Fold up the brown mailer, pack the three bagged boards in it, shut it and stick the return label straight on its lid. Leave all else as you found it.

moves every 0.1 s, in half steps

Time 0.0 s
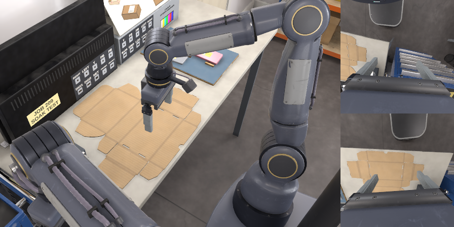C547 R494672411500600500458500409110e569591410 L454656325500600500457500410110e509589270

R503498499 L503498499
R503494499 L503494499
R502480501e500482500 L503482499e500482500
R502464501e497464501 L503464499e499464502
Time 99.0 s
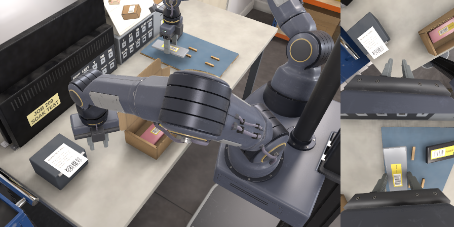C547 R503704535500600500544500590055e572611528 L453682391494599509595503531026e509587339

R528450440504460501500
R534474423504450501500
R539482414504446501500
R541486409504444501500
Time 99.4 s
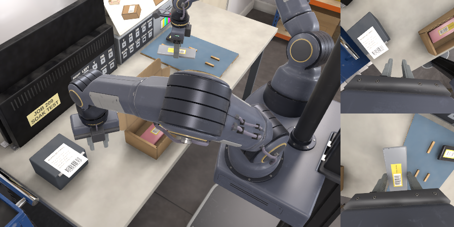C547 R510698518498600503508497600055e578602525 L453682391494599509595503531026e509587339

R541488409504446501500
R541488410504446501500
R541488409504446499500
R541488409504444499500
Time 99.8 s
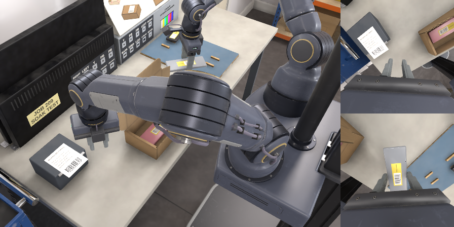C547 R519696498496600506468493594055e581595521 L453682391494599509595503531026e509587339

R537488409504446501500
R533488408504446501500
R522490410504448501500
R493494406502458501500
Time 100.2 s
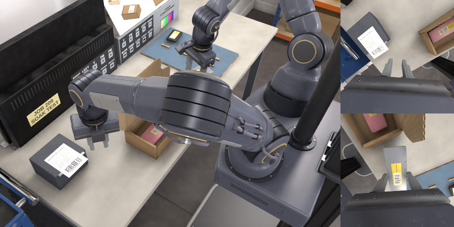C547 R524694478492599507434490574055e579591516 L453682391494599509595503531026e509587339

R467498397502468501500
R445500399502476501500
R432502399502480501500
R427504402500482500500
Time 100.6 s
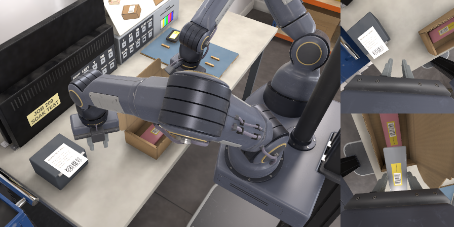C547 R512694459491599507423489562055e560596507 L453682391494599509595503531026e509587339

R426506404500482500500
R424510405499488502500
R428512415
R456508450
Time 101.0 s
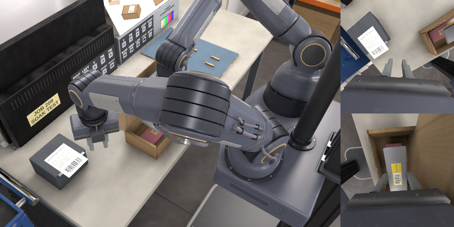C547 R495697437491599506417489555055e543604493 L453682390494599509595503531026e509587339

R485502484
R501498503499500502500
hold
R502498501
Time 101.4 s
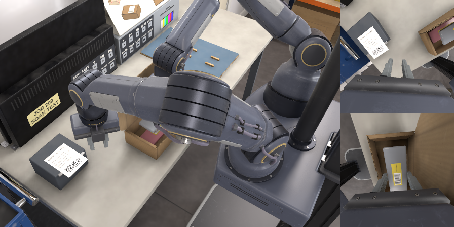C547 R494697437490599506417488555055e542605491 L453682391494599509595503531026e509587339

hold
R502512501
R501536503502500501500
R501556503
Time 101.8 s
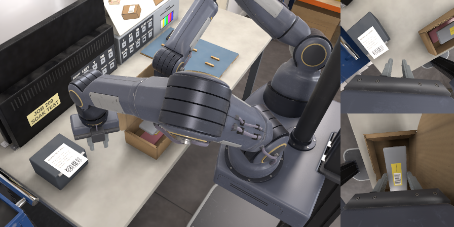C547 R494702437490599507417488555055e540607490 L453682390494599509595503531026e509587339

R502562501
R504554501
R504538501
R504522501499500502509
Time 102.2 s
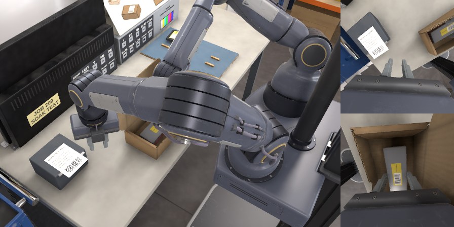C547 R494713437490599507417488555056e537613488 L453682390494599509595503531026e509587339

R502508501
hold
hold
hold
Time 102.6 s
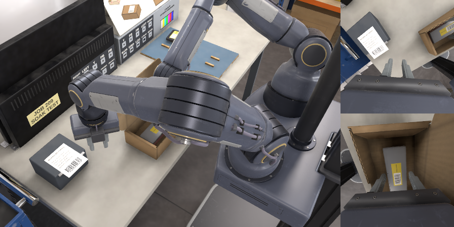C547 R494714437490599507417488555064e536613488 L453682390494599509595503531026e509587339

hold
R504498501
hold
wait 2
R502448501
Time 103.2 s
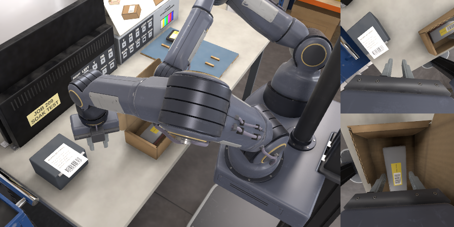C547 R494714437490599507417487555064e536613489 L453682390494599509595503531026e509587339

R508406507
R539416539500498500500e549450547
R571456574499498497504
R587474595499498497500
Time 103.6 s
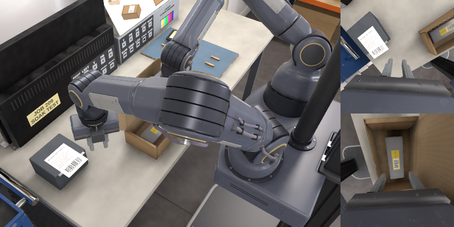C547 R501698445490599506417488554064e547603498 L453682390494599509595503531026e509587339

R590478594499496496506
R590476594499496496500
R589476596
R581478599499498497500
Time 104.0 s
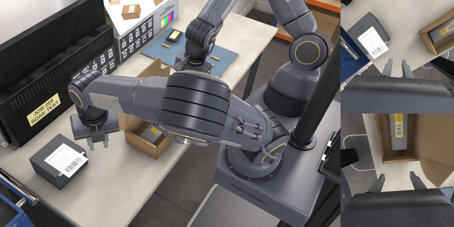C547 R520693465491599506416490553070e568594512 L453682390494599509595503531026e509587339

R567482603498496495500
R540492614498496495500
R509500622499496497500
R487506625499496497500
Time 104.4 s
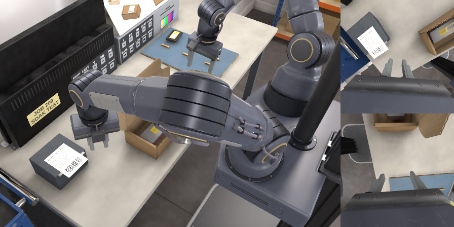C547 R528691489493600503414493550070e589591521 L453682391494599509595503531026e509587339

R475508623499496496500e524536538
R471508621
R473508624501496498500
R474508620501496498500
